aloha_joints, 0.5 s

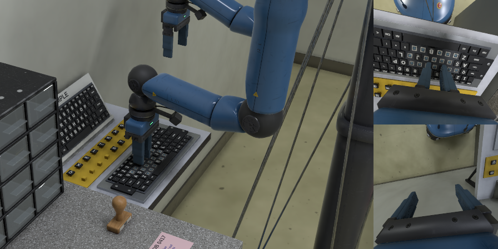R joints 6 14 97 0 -111 -6, 511 -260 146, 0 0 -100, 0 100 0, 94. L joints -8 -6 100 0 -94 8, 396 169 30, 0 0 -100, 0 100 0, 25. Torso joints 831. Base. Camera -233 1360 952, 33 -79 -52, -91 -42 5
[-0.148, -0.102, 1.737, -0.001, -1.635, 0.147, 0.26, 0.102, 0.243, 1.690, 0.000, -1.933, -0.102, 1.00, 0.831, 0.000, 0.000, 0.000]

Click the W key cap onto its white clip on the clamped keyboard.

[-0.154, 0.133, 1.511, -0.002, -1.641, 0.153, 0.26, 0.101, 0.241, 1.695, 0.000, -1.935, -0.101, 1.00, 0.831, 0.000, 0.000, 0.000]
